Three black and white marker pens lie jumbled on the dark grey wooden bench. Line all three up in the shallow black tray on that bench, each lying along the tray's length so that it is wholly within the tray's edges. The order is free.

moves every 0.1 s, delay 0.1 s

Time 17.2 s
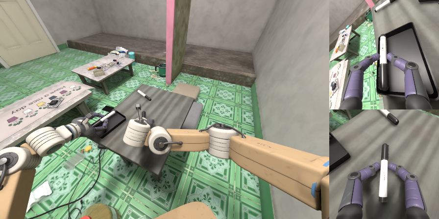C544 R475612344490566574599500513017t500483646i500517646e547581299 L425609345523552582571548449015t500514646i500483647e413595236

Rt500499500i500501500
Rt500499500 Lt500502500i500501500
Rt500499500i500501500 Lt500502500
Rt500499500 L500498500
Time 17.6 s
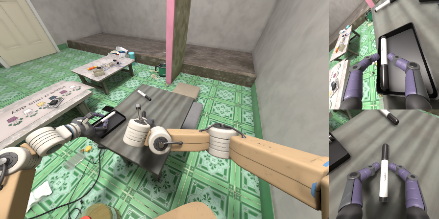C544 R475611344490566574599500513020t500482646i500518647e547581299 L425609345523552582571548449018t500517646i500482647e413595236

hold
hold
R501490507501498500500t500494500i500506500 L510488498499498499500t500506500i500494500
R501483514501496500500t500492500i500508500 L520480496498496498500t500509500i500491500e508500506
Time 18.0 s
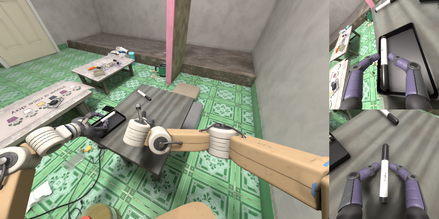C544 R475611344490566574599500513021t500481646i500518647e547581299 L426609345523552582571548449019t500518646i500483647e413595236

R502481520501494500500 L526480496497492496500
R502484523502491500500 L528485496496488493500
R502486527504489501500 L532488495495486491500
R501488528504487502500 L532491495495485491500
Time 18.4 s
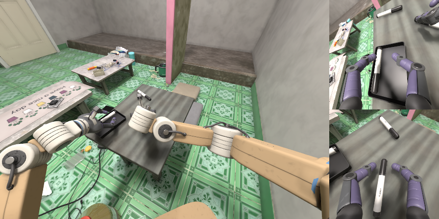C544 R475604354482564574597499524036t500473646i500526647e549582299 L437601343516555582581540457035t500526646i500474647e419596238

R502490529504486501500 L531493495496485492500
R502491530504486501500 L531493495496485491500
R502493530504487502500 L531495495497486491500
R502495531503487502500 L532495495498485490500
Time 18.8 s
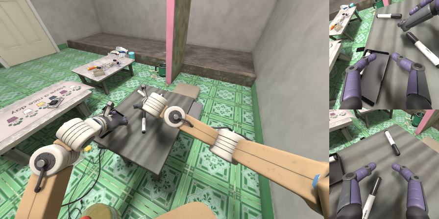C544 R475600367466560572590499543036t500473646i500526647e552586296 L450599341506559581593525474036t500526646i500474647e427597239

R502495531503487502500 L531497495498485490500
R502496530503487502500 L531497495498486490500
R502497529503488502500 L531498495499486491500
R501498528503488503500 L532499495500486491500
